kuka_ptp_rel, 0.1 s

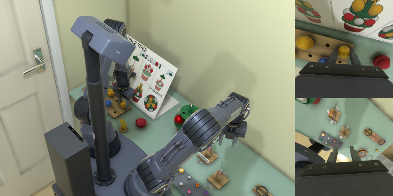R joints 9 10 12 108 -24 65 -22, 395 -253 281, 0 0 -100, 60 -80 0, 40. L joints 9 41 -29 115 4 18 -23, 361 376 36, 0 0 -100, 18 -98 0, 38. Torso joints 556. Base. Camera -499 -785 1497, 47 54 -70, 76 -65 2

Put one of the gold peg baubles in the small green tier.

L: PTP_REL {A1 -1.71, A2 -2.01, A3 -1.30, A4 0.34, A5 -0.59, A6 1.93, A7 0.56}
L: GRIP(28.6)
